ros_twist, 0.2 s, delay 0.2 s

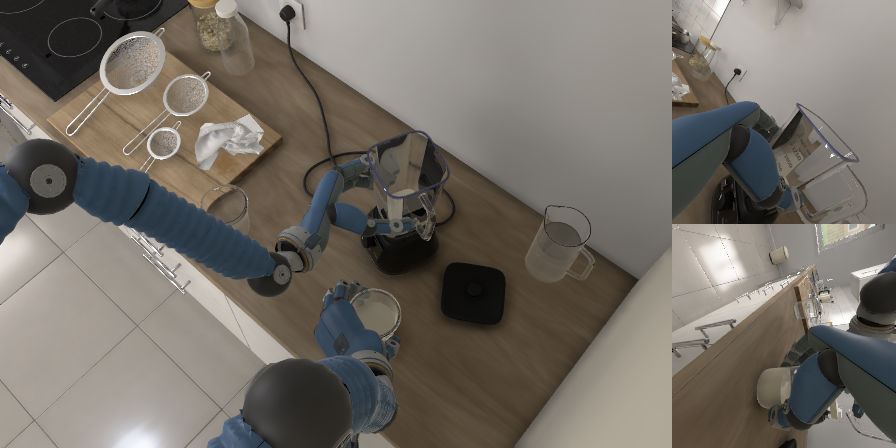R 766 -128 52, 67 0 -74, 0 100 -1, 81, tips 27 22 198, 37 128 199, 7 130 200, -22 125 193. L 963 -20 203, 77 -56 -31, -59 -81 0, 99, tips 27 -8 198, 37 -136 199, 7 -131 199, -22 -127 194. Camera 402 -422 1326, 34 35 -87, 67 -74 -4

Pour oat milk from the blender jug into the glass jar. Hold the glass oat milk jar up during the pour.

right_twist: {linear: {x: 0.000, y: 0.000, z: 0.000}, angular: {x: 0.00, y: 0.00, z: 0.00}}
right_gripper: {position: 0.066}
right_thumb: {thumb_x: 0.000, thumb_y: 0.000, thumb_z: 0.000}
right_index: {index_x: 0.000, index_y: 0.000, index_z: 0.000}
right_middle: {middle_x: 0.000, middle_y: 0.000, middle_z: 0.000}
right_ring: {ring_x: 0.000, ring_y: 0.000, ring_z: 0.000}
left_twist: {linear: {x: 0.000, y: 0.000, z: 0.000}, angular: {x: 0.00, y: 0.00, z: 0.00}}
left_gripper: {position: 0.085}
left_thumb: {thumb_x: 0.000, thumb_y: 0.000, thumb_z: 0.000}
left_index: {index_x: 0.000, index_y: 0.000, index_z: 0.000}
left_middle: {middle_x: 0.000, middle_y: 0.000, middle_z: 0.000}
left_ring: {ring_x: 0.000, ring_y: 0.000, ring_z: 0.000}
